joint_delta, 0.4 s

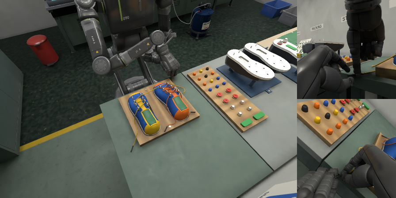R joints 56 9 -71 109 21 -93 68, 422 84 15, -2 9 -100, 97 23 0, 0, tips 10 40 125, 17 47 124, 6 44 65, -10 42 58, -21 41 53. L joints -5 12 -50 113 -92 -72 119, 399 97 6, 90 0 -43, -34 -63 -70, 4, tips 15 -33 124, 16 -60 125, 6 -44 75, -10 -40 66, -21 -39 59. Torso joints 238. Base. Camera 928 -292 604, -56 24 -80, 44 90 -4

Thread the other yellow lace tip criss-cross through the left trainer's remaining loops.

R499500499499500501500500t505508498i501494498m500500500r500500500l501500501 L500497501498498497500501t500500500i500500500m500500500l500500500 B500500500
